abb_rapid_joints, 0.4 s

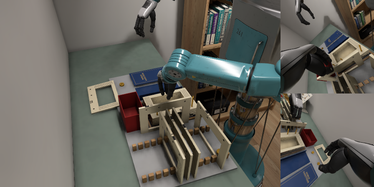R joints 92 64 -76 116 77 -69 30, 478 -241 312, 0 0 -100, 91 42 0, 45, tips 15 17 124, 24 77 125, 6 77 125. L joints 87 35 -88 82 111 -60 -46, 509 99 209, 0 0 -100, -8 100 0, 15, tips 15 -32 124, 24 -62 125, 6 -63 125. Torso joints 398. Base. Camera 756 698 748, -18 -75 -64, -96 28 -5
T_ROB_R: MoveAbsJ [91.6,63.7,-75.7,116.2,76.9,-68.7,30.0], vmax, fine, tool0;
T_ROB_R: g_MoveTo 45.0;
T_ROB_R: Set_thumb [15.2,16.9,124.4];
T_ROB_R: Set_index [24.2,76.7,125.1];
T_ROB_R: Set_middle [6.0,77.1,125.5];
T_ROB_L: MoveAbsJ [87.4,34.7,-88.4,81.8,110.7,-59.5,-46.1], vmax, fine, tool0;
T_ROB_L: g_MoveTo 15.3;
T_ROB_L: Set_thumb [15.3,-32.0,124.3];
T_ROB_L: Set_index [24.1,-61.8,125.5];
T_ROB_L: Set_middle [6.2,-62.7,125.4];
Set_torso [398.0];
Set_base [0.0,0.0,0.0];

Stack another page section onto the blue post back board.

T_ROB_R: MoveAbsJ [91.5,63.6,-75.8,116.2,76.7,-68.5,30.0], vmax, fine, tool0;
T_ROB_R: g_MoveTo 45.7;
T_ROB_R: Set_thumb [14.5,16.6,124.4];
T_ROB_R: Set_middle [6.0,76.4,125.5];
T_ROB_L: MoveAbsJ [90.7,43.0,-93.8,93.5,101.1,-49.7,-23.4], vmax, fine, tool0;
T_ROB_L: g_MoveTo 17.0;
T_ROB_L: Set_thumb [15.3,-31.0,124.4];
T_ROB_L: Set_index [24.1,-61.9,125.5];
T_ROB_L: Set_middle [6.2,-63.2,125.4];
Set_torso [399.0];
